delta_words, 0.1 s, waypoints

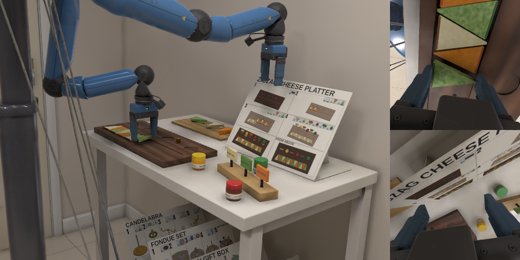R 271 248 1598, 0 100 0, 30 0 -95, 94. L -178 473 1644, -1 100 0, 80 0 61, 71. Base. Camera 520, 1 26 96, 100 -2 0

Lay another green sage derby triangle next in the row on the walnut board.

R right 0 L left 1 down 11 away 1 tipright 1 close 1 B500501500
